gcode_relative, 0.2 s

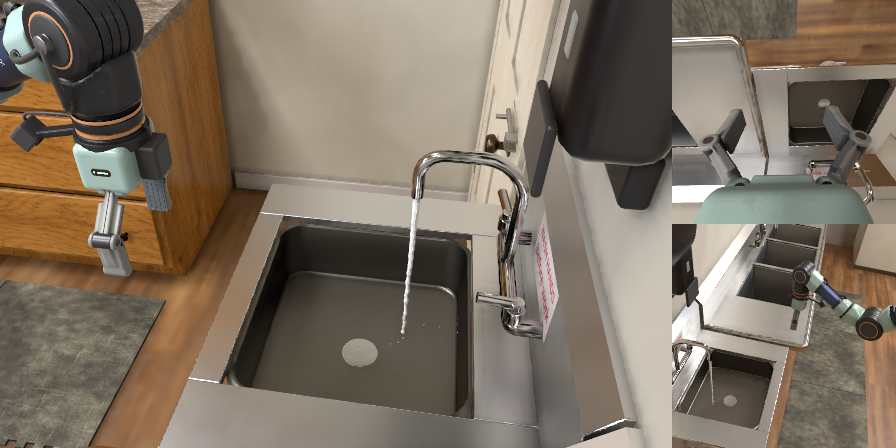R 496 -182 1148, 0 0 -100, 0 100 0, 96. Base. Camera 785 -642 1572, -13 77 -63, 99 16 0

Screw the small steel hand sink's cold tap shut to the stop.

G4 P0
